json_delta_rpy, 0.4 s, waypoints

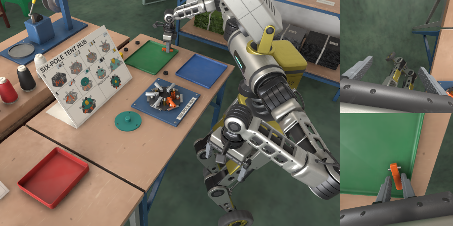R 268 -598 20, 0 0 -100, -36 -93 0, 23. L 271 377 240, 0 0 -100, 60 -80 0, 110. Base. Camera 558 859 997, -15 -68 -71, -98 18 4

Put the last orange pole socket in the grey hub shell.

{"right": {"position": {"x": -0.2, "y": -0.3, "z": -1.3}, "grip": 0.00}, "left": {"position": {"x": -0.4, "y": 0.3, "z": 0.0}}}
